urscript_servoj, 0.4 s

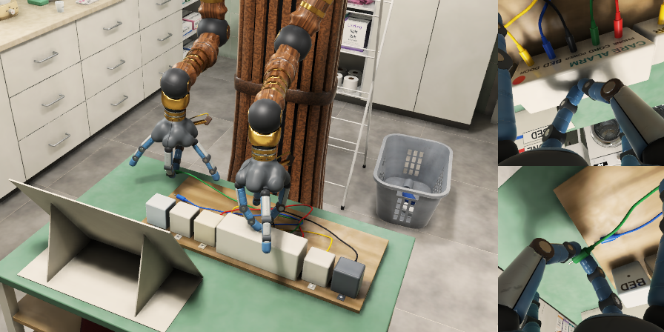R joints 16 -7 -22 102 -5 -95 -1, 485 -195 938, 1 -4 -100, 99 10 1, 7, tips 0 -13 178, 128 0 171, -1 13 178, -126 0 172. L joints -61 26 69 82 -28 -80 -75, 683 125 974, 20 8 -98, -35 94 0, 0, tips 0 7 179, 129 0 171, 0 -7 179, -115 0 177. Torso joints 694. Camera 1743 361 1854, -81 -21 -55, -28 96 5
servoj([0.2843, -0.1241, -0.3792, 1.7784, -0.0883, -1.6527, -0.0205]) # right
rq_move(246) # right
set_thumb([0.000, -0.013, 0.178]) # right
set_index([0.128, 0.000, 0.171]) # right
set_middle([-0.001, 0.013, 0.178]) # right
set_ring([-0.126, 0.000, 0.172]) # right
servoj([-1.0700, 0.4562, 1.2059, 1.4250, -0.4820, -1.3897, -1.3170]) # left
rq_move(255) # left
set_thumb([0.000, 0.007, 0.179]) # left
set_index([0.129, 0.000, 0.171]) # left
set_middle([0.000, -0.007, 0.179]) # left
set_ring([-0.115, 0.000, 0.177]) # left
set_torso([0.694])

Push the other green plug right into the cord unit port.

servoj([0.2082, -0.0615, -0.4169, 1.7718, -0.1054, -1.6886, -0.2975]) # right
rq_move(255) # right
set_thumb([0.000, 0.013, 0.159]) # right
set_index([0.117, 0.000, 0.176]) # right
set_middle([0.001, -0.024, 0.148]) # right
set_ring([-0.117, 0.000, 0.176]) # right
servoj([-1.0620, 0.4548, 1.2083, 1.3981, -0.4733, -1.3661, -1.3159]) # left
set_thumb([0.000, -0.001, 0.175]) # left
set_middle([0.000, 0.003, 0.173]) # left
set_torso([0.693])
